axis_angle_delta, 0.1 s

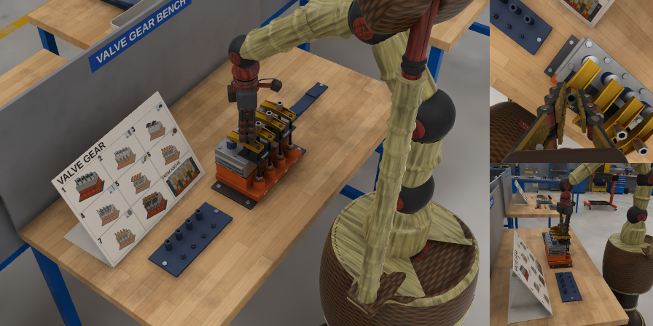R 508 51 229, 0 0 -100, 77 -64 0, 16. Base. Camera -424 941 1451, 50 -47 -72, -70 -71 -2

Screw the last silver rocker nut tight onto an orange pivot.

position: 0.0 0.0 0.0; rotation: 0.01 -0.01 -1.00 30.1; gripper: 0.0
base: 0.0 0.0 0.0
